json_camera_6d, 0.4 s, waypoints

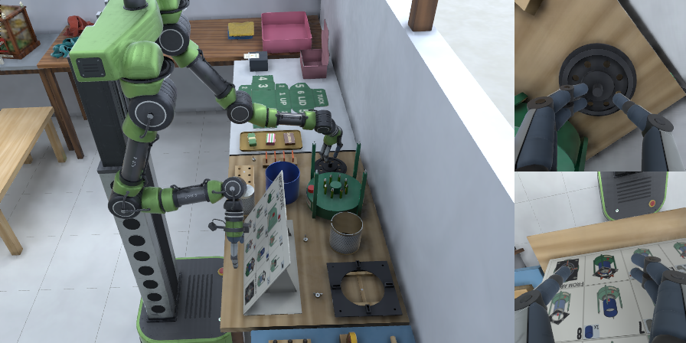R -68 268 1518, 4 76 65, 6 -65 76, 87, tips 0 -53 146, 12 52 147, -12 52 147. L 327 -63 2007, 4 76 65, 77 -44 46, 36, tips 0 27 146, 12 -26 147, -12 -26 146. Base. Camera 1327, -4 -76 -65
{"right": {"position": [-0.068, 0.268, 1.518], "rotation": [-0.997, -0.013, 0.070, 0.061, -0.649, 0.758], "gripper": 0.087, "thumb": [0.000, -0.053, 0.146], "index": [0.012, 0.052, 0.147], "middle": [-0.012, 0.052, 0.147]}, "left": {"position": [0.327, -0.063, 2.007], "rotation": [-0.636, -0.484, 0.601, 0.770, -0.437, 0.464], "gripper": 0.036, "thumb": [0.000, 0.027, 0.146], "index": [0.012, -0.026, 0.147], "middle": [-0.012, -0.026, 0.146]}, "base": [0.000, 0.000, 0.000]}

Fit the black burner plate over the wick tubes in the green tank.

{"right": {"position": [-0.068, 0.268, 1.518], "rotation": [-0.997, -0.013, 0.072, 0.063, -0.651, 0.757], "gripper": 0.088, "thumb": [0.000, -0.053, 0.146], "index": [0.012, 0.052, 0.147], "middle": [-0.012, 0.052, 0.147]}, "left": {"position": [0.328, -0.039, 2.022], "rotation": [-0.638, -0.483, 0.600, 0.769, -0.438, 0.466], "gripper": 0.022, "thumb": [0.000, 0.018, 0.146], "index": [0.012, -0.018, 0.147], "middle": [-0.012, -0.020, 0.146]}, "base": [0.001, 0.000, 0.000]}
